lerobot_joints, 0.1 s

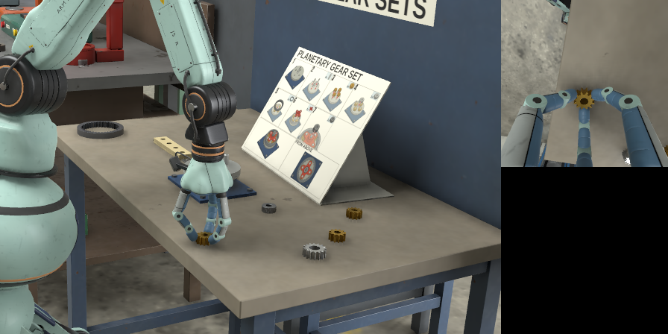R joints 55 23 124 17 29 -56, 202 -329 20, 0 0 -100, 97 -24 0, 26, tips 0 -22 146, 18 10 146, -18 10 146. Torso joints 226. Base. Camera -443 -1565 619, 49 82 -32, 87 -50 5
{"j1.pos": 55.1, "j2.pos": 22.7, "j3.pos": 124.0, "j4.pos": 17.0, "j5.pos": 28.6, "j6.pos": -55.6, "grip.pos": 19, "thumb_x.pos": 0.0, "thumb_y.pos": -21.8, "thumb_z.pos": 145.8, "index_x.pos": 18.1, "index_y.pos": 10.2, "index_z.pos": 145.9, "middle_x.pos": -18.4, "middle_y.pos": 10.0, "middle_z.pos": 146.0, "t1.pos": 225.7, "forward.pos": 0.0, "left.pos": 0.0, "turn_left.pos": 0.0}

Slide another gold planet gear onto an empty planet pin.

{"j1.pos": 55.5, "j2.pos": 20.1, "j3.pos": 123.8, "j4.pos": 15.7, "j5.pos": 31.4, "j6.pos": -54.5, "grip.pos": 8, "thumb_x.pos": 0.0, "thumb_y.pos": -12.2, "thumb_z.pos": 142.4, "index_x.pos": 5.4, "index_y.pos": 3.1, "index_z.pos": 140.0, "middle_x.pos": -5.3, "middle_y.pos": 3.0, "middle_z.pos": 139.9, "t1.pos": 225.8, "forward.pos": 0.0, "left.pos": -0.1, "turn_left.pos": 0.0}
